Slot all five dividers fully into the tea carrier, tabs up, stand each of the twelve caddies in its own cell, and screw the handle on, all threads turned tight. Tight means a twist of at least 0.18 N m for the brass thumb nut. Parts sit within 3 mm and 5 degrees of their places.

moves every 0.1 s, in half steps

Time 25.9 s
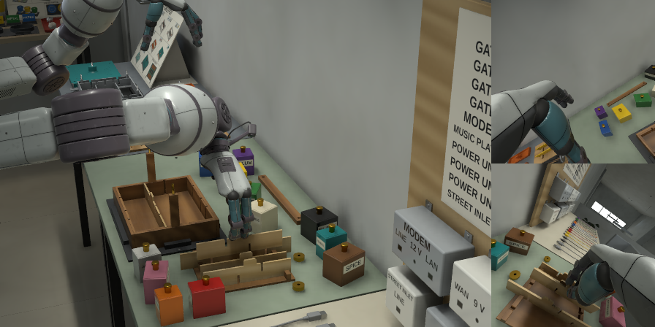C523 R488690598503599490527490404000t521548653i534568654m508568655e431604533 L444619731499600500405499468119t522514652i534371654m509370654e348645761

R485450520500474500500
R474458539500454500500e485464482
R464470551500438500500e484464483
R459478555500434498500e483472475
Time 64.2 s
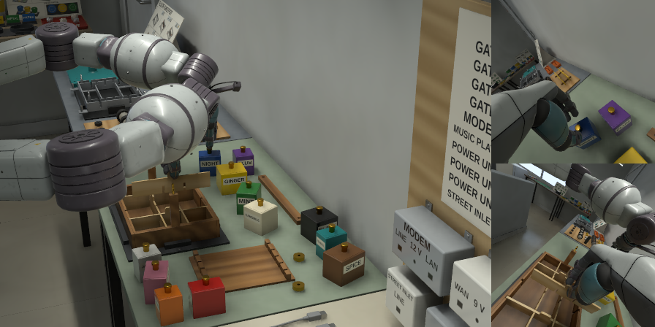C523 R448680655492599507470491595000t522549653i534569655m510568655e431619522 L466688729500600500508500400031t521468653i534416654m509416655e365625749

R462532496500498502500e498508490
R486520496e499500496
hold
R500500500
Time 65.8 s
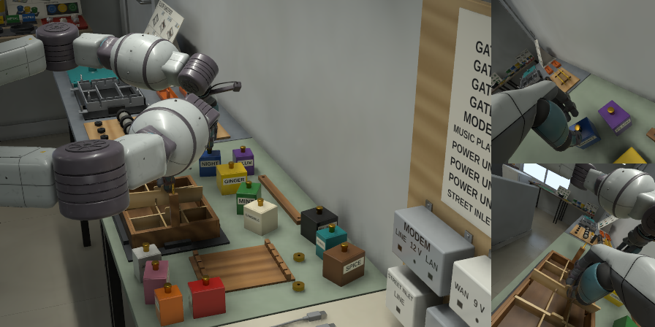C523 R445688655486599505468491594000t521549653i534569654m510568655e431623523 L467688729500600500508500400031t521468653i534416654m509416655e365625749

R500510500501500496500
R496512497501500494500
hold
hold
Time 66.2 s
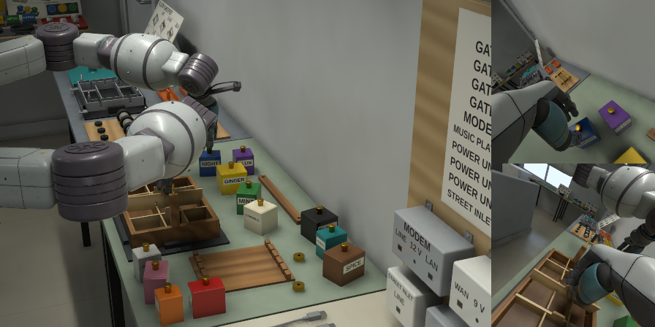C523 R445690655489599505468491594000t521548653i533569654m510568655e431624522 L467688729500600500508500400031t521468653i534416654m509416655e365625749

hold
R496512499501500496500
R494522499501500492500e497498491
R494528497501500494500e499500496
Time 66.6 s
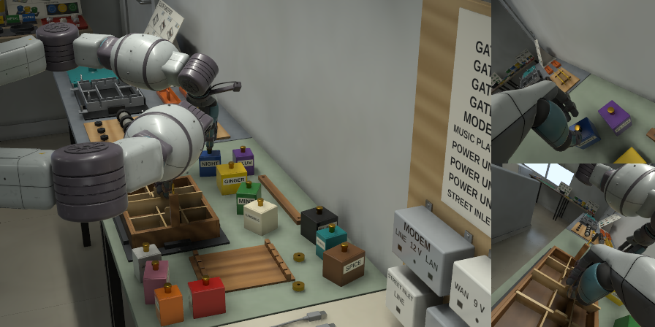C523 R444693655492600506467492594000t521548653i533569654m510568655e431624522 L467688729500600500508500400031t521468653i534416654m509416655e365625749

R498524498
R500522500
R500520500
R500512500
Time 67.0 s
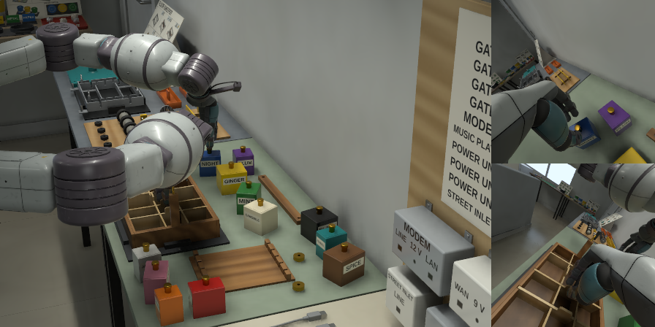C523 R444697655493600506467492594000t521548653i533569654m510568655e431626521 L467688729500600500508500400031t521468653i534416654m509416655e365625749

hold
hold
hold
Rt500507498i500497499m499496498 L500510500t500497500m500502500
Rt500502499i500499499m500499499 L500518500500500502500t500494500i500503501m500505500
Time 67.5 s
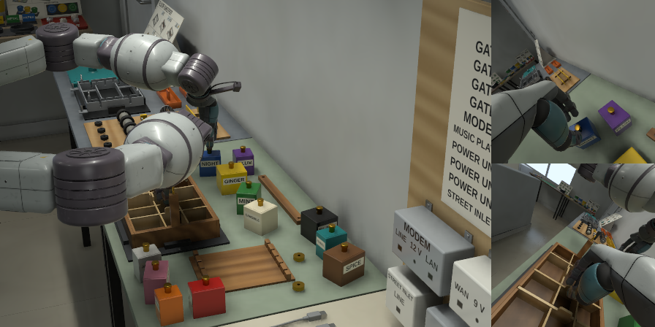C523 R444697655493600506467492594000t521548653i533569654m510568655e431626521 L467688729500600500508500400031t521468653i534416654m509416655e365626749

Rt500499500i500501500m500501500 L498522500
L498522500t500495500i500504500m500505500
Rt500499500i500501500m500501500 L500520500t500495500i500506500m500505500
Rt500499500i500501500m500501500 L500516500t500495500i500506500m500505500
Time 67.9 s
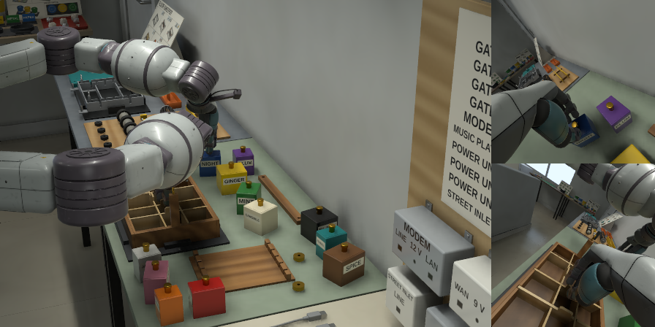C523 R444698655493600506467492594003t521547653i533570654m510570655e431626521 L466693729499600500508500400019t521461653i534421655m509423655e365628749

Rt500497500i500503500m500503500 L500510500t500495500i500505500m500505500
R500498500t500493500i500507500m500507500 Lt500495500i500506500m500505500
R500482500t500491500i500510500m500509500 Lt500500499i500506500m500505500
R498464498t500489500i500512501m500511500 Lt500501500i500506500m500505500
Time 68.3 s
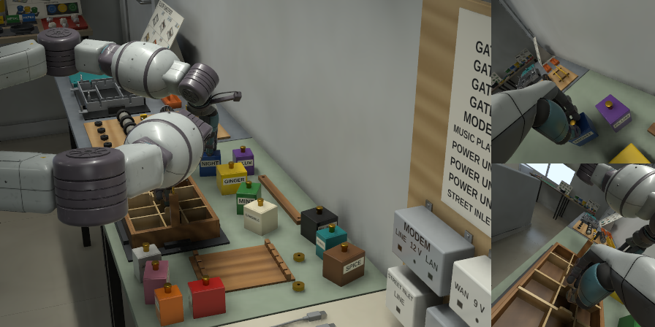C523 R444696655493600506467492594015t521541653i533576654m510576655e431626521 L466694729499600500508500400008t522457654i534427655m509428655e365629749

R489462482t501491500e489474476 Lt500498499i500502499m500501499
R475468462500502498500i500504500 Lt500492499i500501499m500501499
R463474434498502498500 Lt501491498i499501499
R457482411496502497500t500499500 L498500498
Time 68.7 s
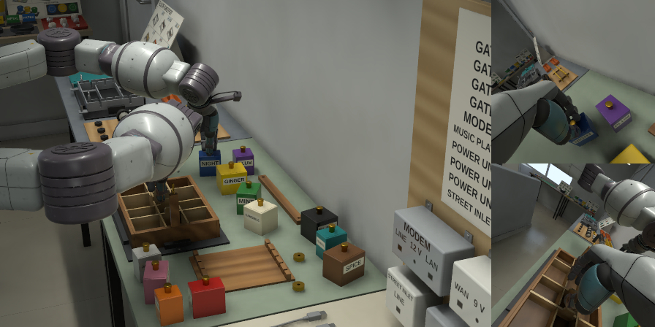C523 R439689647494600505468493595031t522532653i533584655m510583655e427621512 L466694729499600500508500400007t521456653i534428655m509429655e365629749

R461484397e446490399 Li499503499m500502499
R468486390498504500500e440494400 L500498500m500503499
R480486388496504499500e434498399 L500482500t500496499
R489490385496502499500e433508407 L499460494498502500500i500503499m500502499e500476500
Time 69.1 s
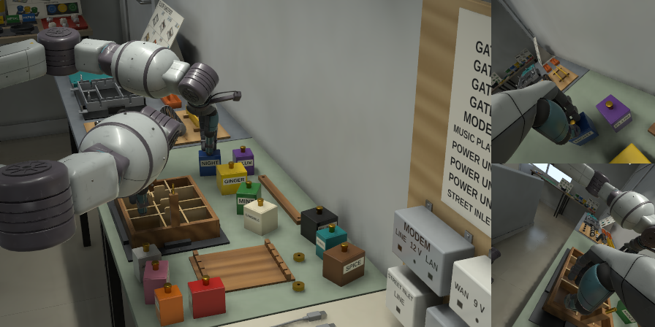C523 R433686623496600504471495595031t522532653i533584654m510583655e414620490 L466693729499600500508500400006t522455653i534428655m509429655e365628749

R501488385496502499500e432512415 L497432477498508500500e498442498
R511488386496504499500e429516421 L492416458500518500500e495410493
R523488386496504499500e433514431 L488418433500528500500t500495499e491410491
R533490390494502499500e440514442 L483432411500536500500t501494498i499503499m500503498e491440495
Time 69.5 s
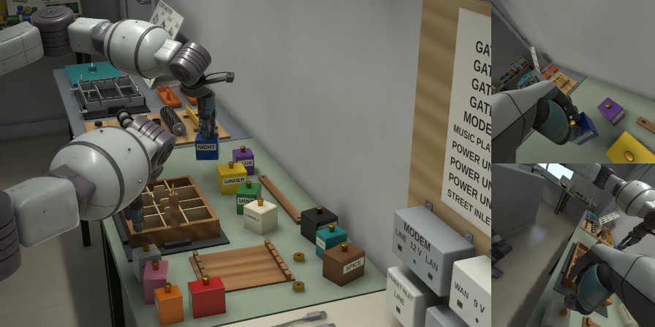C523 R434683602498600503473497596031t522532653i533584654m510583655e398623472 L465679723500600500499500400006t521456653i534429655m509429655e363612748

R541494399494502499500e450512456 L479454400500542502500m500503499e495464495
R547494414496502499500 L481466394500544502500e497474495
R540494437496502499500 L480478390498546502500e503480490
R528496460 L478484388498548500500e505488491
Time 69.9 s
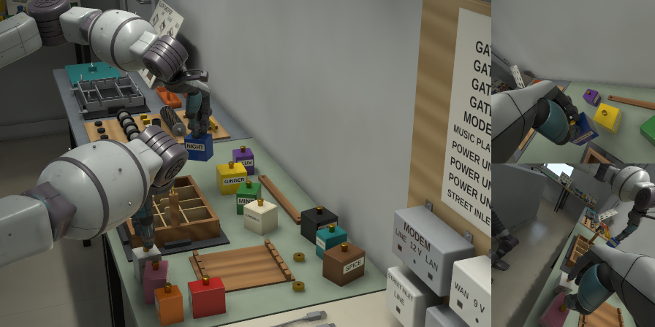C523 R443682580499600501475499597031t522532653i533584654m510583655e389625464 L460669697499600500463500407006t522455653i534428655m509429655e363606746

R517498482 L476490387498548500500e508490489
L476496387498546500500e512492486
L478500388498546502500e517496482
L479502386498548502500e519498481
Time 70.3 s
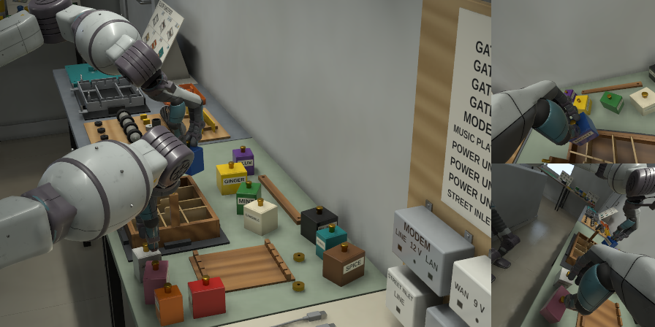C523 R445681577499600500475500597031t522532653i533584654m510583655e389625464 L455668676499600501436500423006t522455653i534428655m509429655e366604743

L479506386498548500500e523514481
L478510388496548499500e527528480
L479518394496544501500e528524478
R500500500 L482518404498540500500e526512474
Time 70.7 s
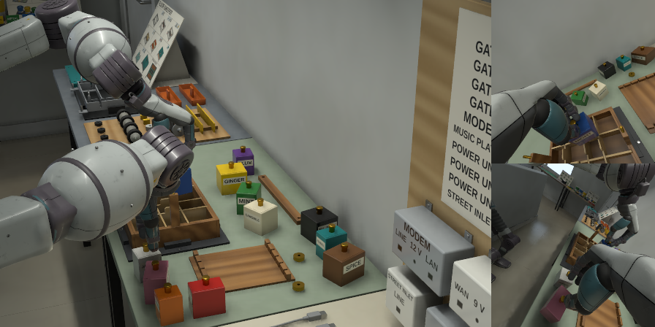C523 R445681577499600500475500597031t522532653i533584654m510583655e389625464 L450670648499600500411499454006t522455653i534428655m509429655e372607737

L486518429498530500500
L492516456498518500500
L497508481498508500500
hold
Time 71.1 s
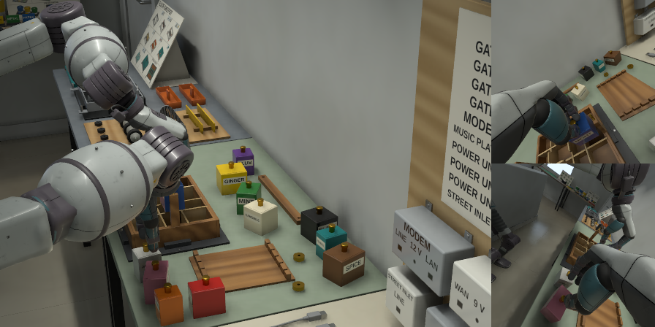C523 R445682577499600500475500597031t522532653i533584654m510583655e389625464 L448674638499600501405499468006t522455653i534428655m509429655e375608734

hold
L502500500498500500500
hold
L500500498
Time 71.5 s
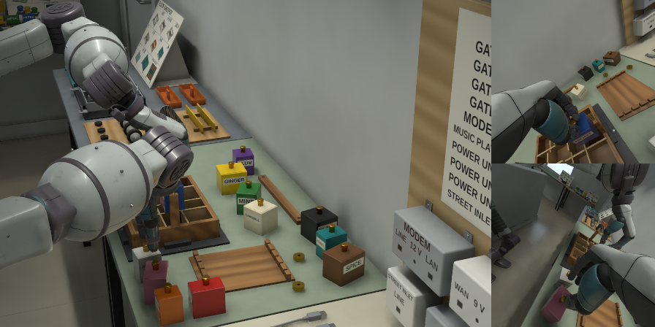C523 R445682577499600500475500597031t522532653i533584654m510583655e389625464 L448674638499600500405499468006t522455653i534428655m509429655e375609735

L501506492
L504512486502498500500
L504516488
L503516492
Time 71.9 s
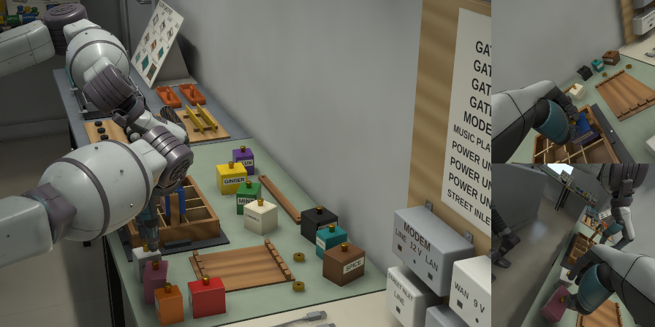C523 R445682577499600500475500597031t522532653i533584654m510583655e389625464 L448676636499600501405499467006t522455653i534428655m509429655e377610732

L500518498
L500520502
L500522502e502508498
L500522502e500504502
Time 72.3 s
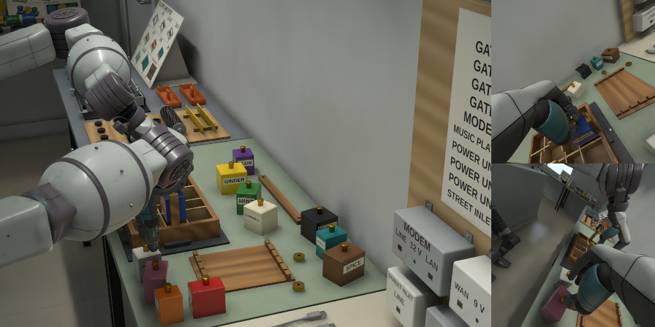C523 R445681577499600500475500597031t522532653i533584654m510583655e389625464 L448680636499600501406499467006t522455653i534429655m509429655e378612732

L498518502
L498516502
hold
hold
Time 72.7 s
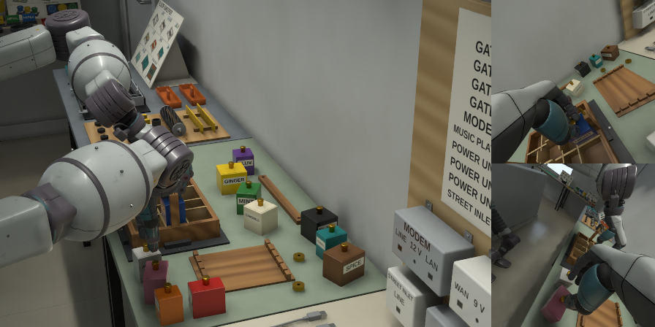C523 R445682577499600500475500597031t522532653i533584654m510583655e389625464 L448684636499600501405499467006t522455653i534429655m509429655e378613732

hold
hold
L500512500
L500526500
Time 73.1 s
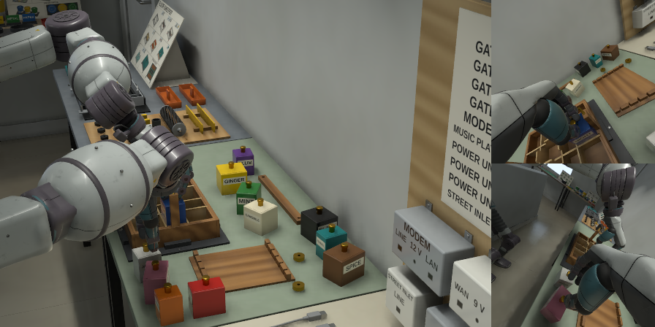C523 R445681577499600500475500597031t522532653i533584654m510583655e389625464 L448685636499600501406499467006t522455653i534429655m509429655e378614733

L500534500
L502534500
L500526500
L498516500e503504496
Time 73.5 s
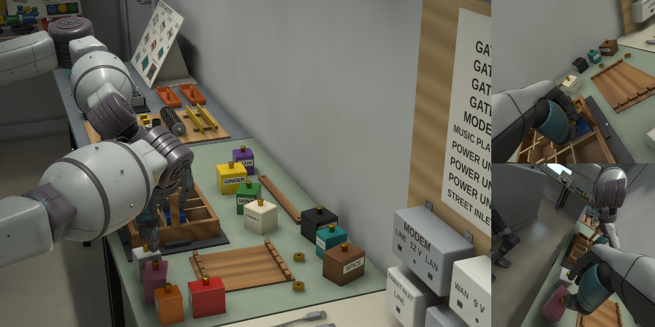C523 R445682577499600500475500597031t522532653i533584654m510583655e389625464 L448691636499600501406499467006t522455653i534429655m509429655e379619732

hold
L500504500
hold
hold
R495504518 Lt501496499i500502499
